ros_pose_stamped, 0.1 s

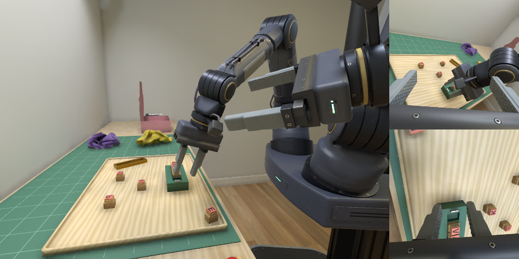R 461 181 82, 34 0 -94, 87 37 31, 37. L 345 339 268, 82 -53 -23, -40 -81 44, 110. Camera 405 641 285, 7 -98 -21, -100 -7 0
right_pose: {position: {x: 0.4606, y: 0.1808, z: 0.0815}, orientation: {x: 0.553, y: 0.816, z: 0.096, w: 0.142}}
right_gripper: {position: 0.0367}
left_pose: {position: {x: 0.3449, y: 0.3386, z: 0.2684}, orientation: {x: 0.784, y: -0.042, z: 0.538, w: 0.308}}
left_gripper: {position: 0.1100}

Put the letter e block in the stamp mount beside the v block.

right_pose: {position: {x: 0.4323, y: 0.2242, z: 0.0748}, orientation: {x: 0.517, y: 0.839, z: 0.169, w: 0.011}}
left_pose: {position: {x: 0.3456, y: 0.3381, z: 0.2683}, orientation: {x: 0.784, y: -0.042, z: 0.538, w: 0.307}}
